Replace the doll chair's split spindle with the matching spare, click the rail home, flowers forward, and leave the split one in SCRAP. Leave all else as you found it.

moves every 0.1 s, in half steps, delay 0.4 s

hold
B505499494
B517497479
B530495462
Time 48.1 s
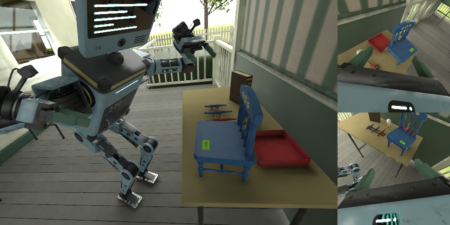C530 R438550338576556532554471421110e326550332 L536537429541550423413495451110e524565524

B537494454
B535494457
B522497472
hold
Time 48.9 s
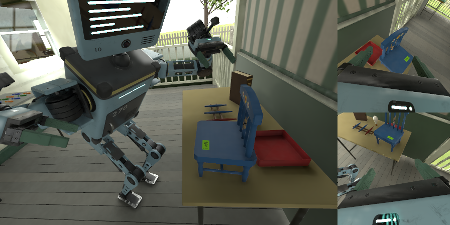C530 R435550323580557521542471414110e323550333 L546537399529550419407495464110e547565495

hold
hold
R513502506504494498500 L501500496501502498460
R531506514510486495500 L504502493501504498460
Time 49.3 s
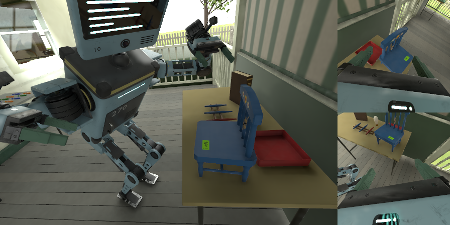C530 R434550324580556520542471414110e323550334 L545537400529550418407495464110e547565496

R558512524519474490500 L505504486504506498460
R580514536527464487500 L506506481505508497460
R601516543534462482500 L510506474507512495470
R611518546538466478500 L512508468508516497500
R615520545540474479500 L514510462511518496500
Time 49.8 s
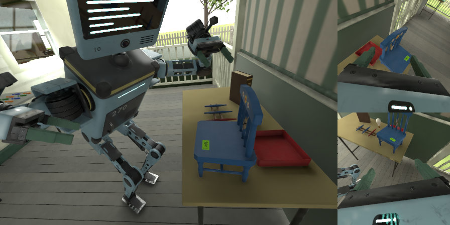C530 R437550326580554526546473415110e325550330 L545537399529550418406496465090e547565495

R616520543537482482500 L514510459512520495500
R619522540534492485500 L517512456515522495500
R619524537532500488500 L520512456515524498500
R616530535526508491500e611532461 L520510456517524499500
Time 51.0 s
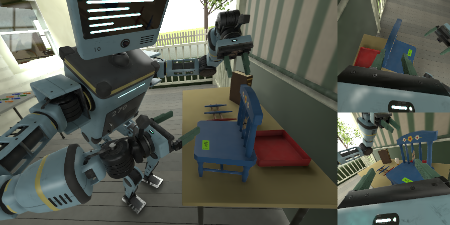C530 R505565349578500563562505422110e391564292 L555542377500570429400505505045e548557469

R555542522464532538500e611368552 L505502488506508502500
R532526509471524530500 L505502491504504501500
R516512503480516520500 L502502494503502500500
R504510498489508512500
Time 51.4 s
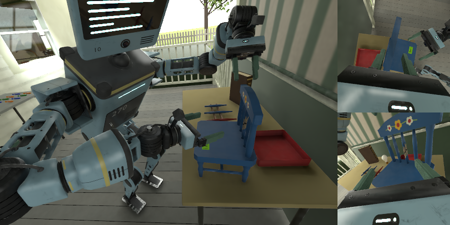C530 R530578359589518542541509409110e417555294 L558544370490578438402502518045e546552460

hold
L500498500
hold
hold
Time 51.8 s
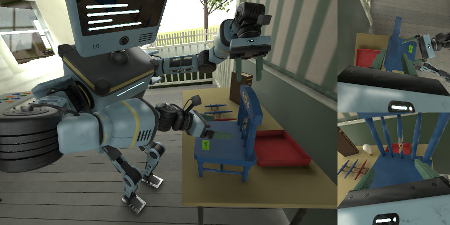C530 R538585362588544520523497403110e435534304 L559545368487580442402500522045e545549457

hold
hold
R506502500500500500460 L500504494
R510506498500500503460 L498510490
R517512496500500506460 L497518482
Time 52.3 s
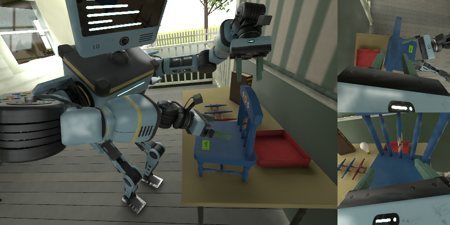C530 R538584362587546518522496403110e436532305 L559545368487580442402500522045e545549457

R522514496501498508460 L495524475
R527520494502498510460 L494530471e497520479
R529522494502498510466 L494534471
R527526494501498511500 L495534472
R522516496501500508500 L494524476498502499500
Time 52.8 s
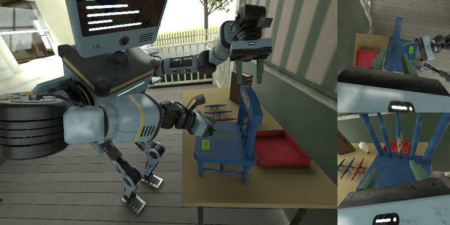C530 R540586362586547518523496403077e438531306 L559547366487580442402500522045e545549455

R510520498 L495528482
R504516498 L496526483500500500500
R501512498 L496520486
R501506498 L499510492
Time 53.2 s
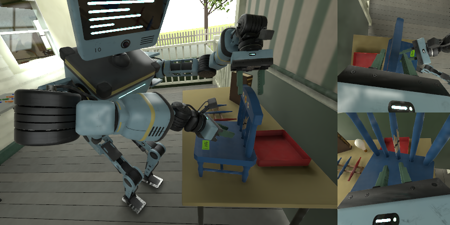C530 R546590360582553520525499403028e443528311 L558553360487580442402500522045e544553451

R500502500 L500504497
hold
hold
hold
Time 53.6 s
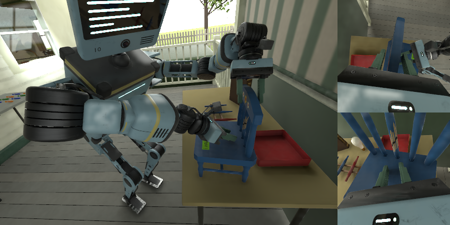C530 R548594360581555520524500403028e445530312 L557559356487580442403500523045e543556450

L500500500500500500460
L500500500500500500460
L500500500500500500462
hold
hold
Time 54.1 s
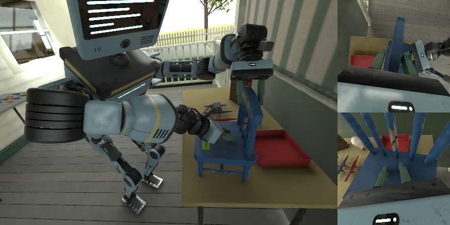C530 R548594360581555520524500403028e445530312 L557559356487580442403500523045e543556449

hold
R500504500
R503508500500498500500
R503514500
R503526500
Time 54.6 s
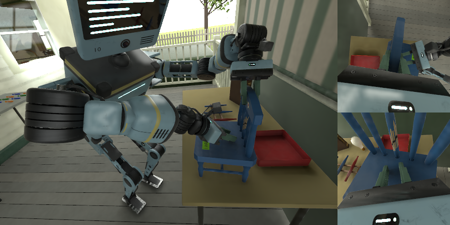C530 R548594360581555520524500403028e445530312 L557559355487580442403500523021e543556449

R502536501
R500542500 L500496500
R498544499 L500492500
L500486500
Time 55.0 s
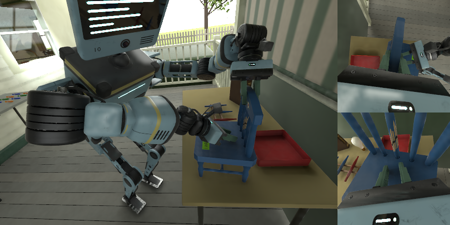C530 R548594360582554521525500403028e445531312 L557559355487580442403500522021e543556449

L502478501
L502468501
L502470501
L504476498
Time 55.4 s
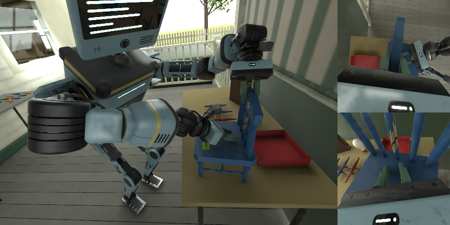C530 R549594360583551522525501403028e445534310 L557559355487580442403500522021e543556449

L504480498
L503486497
L504494495
hold
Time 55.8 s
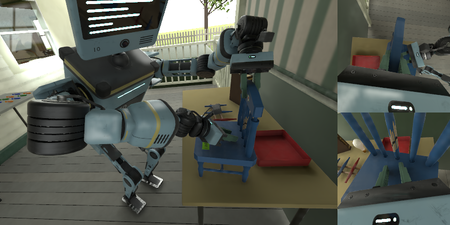C530 R549594360583551522525501403028e445535310 L556554356487580442403500523021e542553448

hold
hold
hold
hold
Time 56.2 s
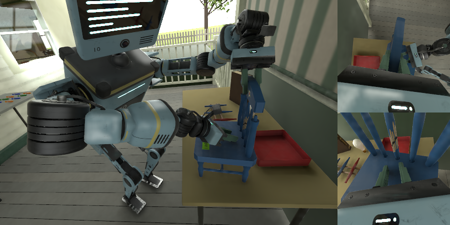C530 R549594360583551522525501403028e445535310 L557550356487580442403500523021e542550447

L507504498
hold
L505504497
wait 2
R497542500 L501502508
R497540500 L497502524500500497500
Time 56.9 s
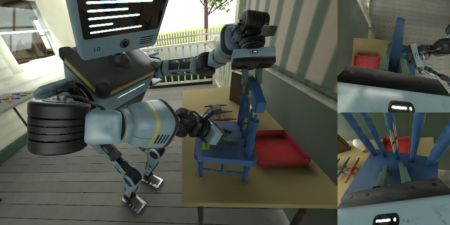C530 R549594360583551522525501403028e445535310 L557550356487580442403500523021e542550447

R497534500 L488508553498500493500
R496528499 L478514579498500490500
R496518499 L470522604498500487500
R496508499 L462528616499502489500
R497498500 L458536620502504489500
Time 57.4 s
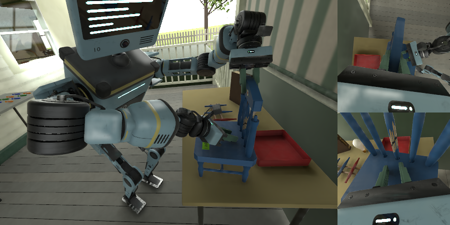C530 R549594360583551522525501403028e445535310 L556550359488580442403502522021e543551450

R496488499497498503500 L457540616505504488500
R493480496499494502500 L454548616508506491500
R489482491500490500500 L452554610510508495500
R488490487501484498500 L450568603511508496500
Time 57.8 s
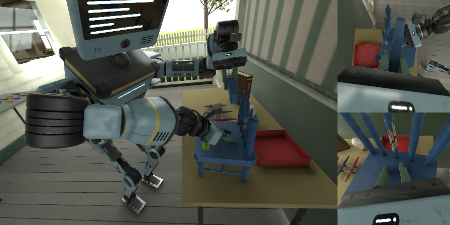C530 R548594360582554521525501403028e445532311 L549556381496580440403512523021e548560471

R483494483501480498500 L450580594513508498500
R480498480503476497500 L450594578513508503500
R480498480501476496500 L451604559509508508500
R483504483501476496500 L453614533505506512500
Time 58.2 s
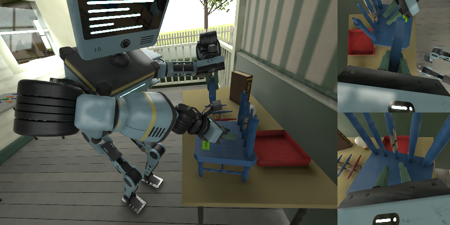C530 R547590359580554525530500405028e443527312 L539567405499583444405517527021e547567494

R488504487503478497500 L457620513500504516500
R495510493501484498500 L464618490493500517500
R501512498500488500500 L469616478490498518500
R506516505500492500500 L477602475488496514500
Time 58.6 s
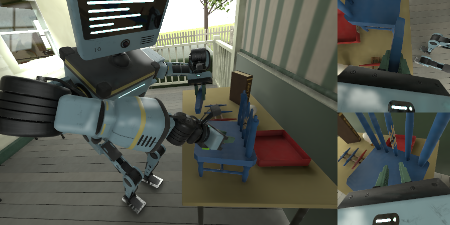C530 R543590355577552538544500410028e438524310 L530584419495587450406513533021e539574514

R510516506501496498500 L486586477492496509500
R510516506 L492564485496498505500
R507512504 L497544492
R503508503 L500524500
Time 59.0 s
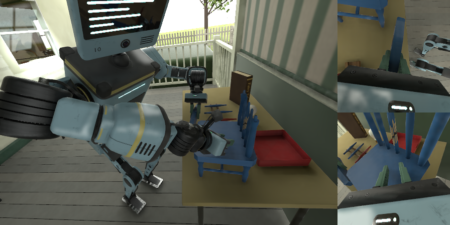C530 R542591353572550548556500417028e438525309 L521613418483583447406502533021e531584522

R500510503 L502512501
hold
hold
hold
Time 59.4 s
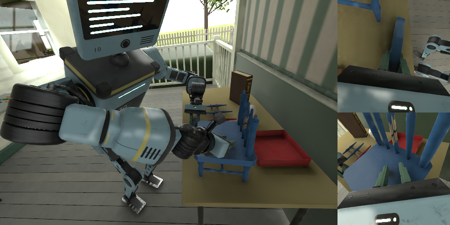C530 R544594354572549549557500418028e440528309 L520625415481581444405500532021e527591522

L501504498500500500517
hold
hold
hold
L500496500
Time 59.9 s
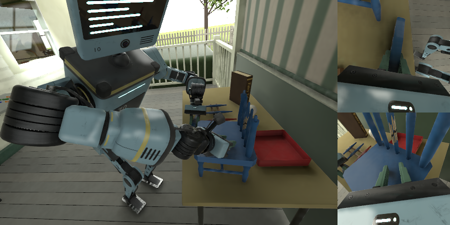C530 R544594354572549550557500418028e440528309 L520626415481581444405500532021e527591523

L502488501
L503472505
L506452508e512470508
L510434504501502496500
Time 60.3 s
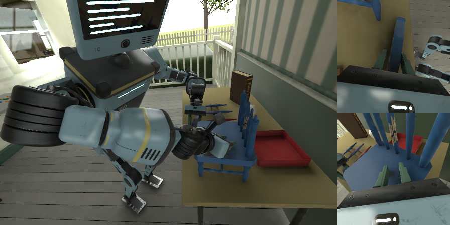C530 R544594354572549550557500418028e440528309 L520626415481581444405500532038e527591522

L514422493502508489500
L520416475506514478500
L525414453509520465500
L527420436513526455500
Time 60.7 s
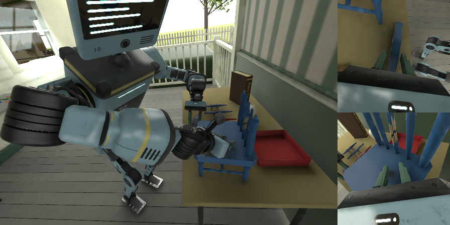C530 R544594354572549550557500418028e440528309 L521618416482581444405501532038e528588523

L531426428514528448500
L532432430515528444500
L534440434516528442500
L533448435519530442500e522422402
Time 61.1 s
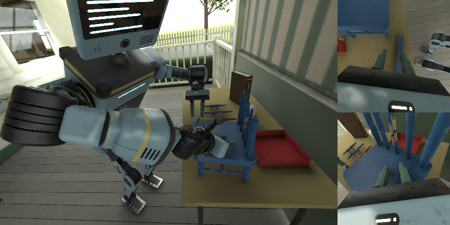C530 R544594354572549550557500418028e440528309 L525600409492586449412517543038e537584511

L533456438522532445500e514412420
L534460440523532446500e508408430
L533468444524534449500e500418442
L534470442525536447500e493432444
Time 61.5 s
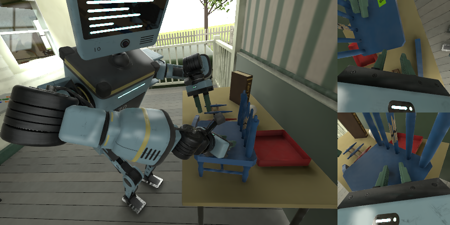C530 R544594354572549550557500418028e440528309 L530588396516589458432541561038e546575483

L533474444529538448500
L532480445532538451500
L532486445535540454500
L530490447534540458500
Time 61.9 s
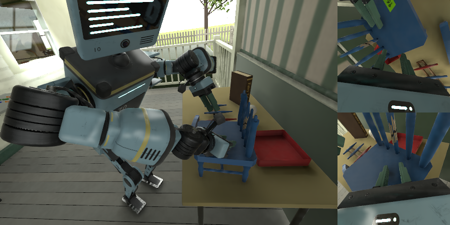C530 R544594354572549550557500418028e440528309 L538578382545583467474548584038e548556468

L529492451536540462500
L530494457532534467500
L529498464524526476500
L529500473515516486500
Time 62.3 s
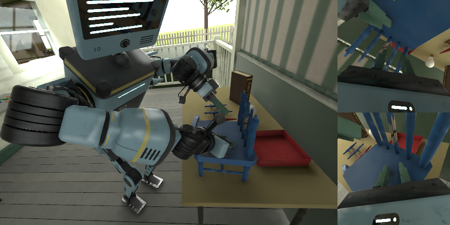C530 R544594354572549550557500418028e440528309 L545574370564571470514528595038e545546456

L530500481507508495500
L529500485
L526502488
L522502490
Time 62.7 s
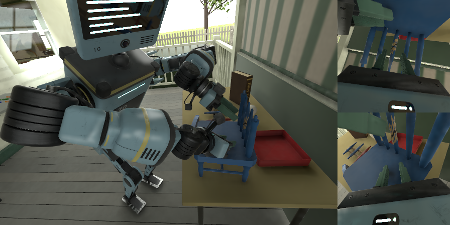C530 R544594354572549550557500418028e440528309 L551573361572563469538502592038e542541450

L515502495
L508502497
hold
hold
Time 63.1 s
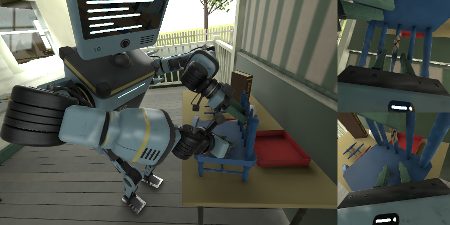C530 R544594354572549550557500418028e440528309 L557573358572562469540500592038e542541449

hold
hold
hold
L499498502
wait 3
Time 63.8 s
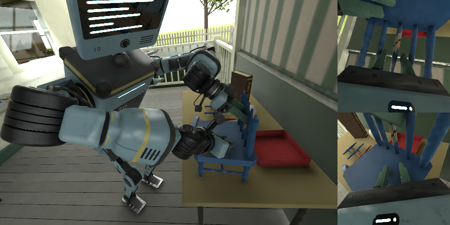C530 R544594354572549550557500418028e440528309 L559573358572562468540500592038e541541449

L500502500500500500469
hold
hold
hold
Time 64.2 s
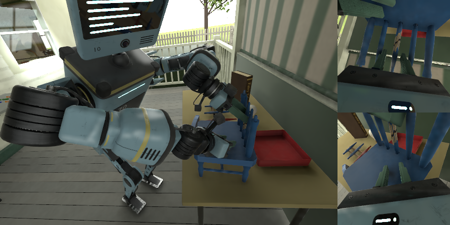C530 R544594354572549550557500418028e440528309 L559572358572562468540500592038e541541449

hold
hold
R500512503 L500500500
R500516503 L502500501
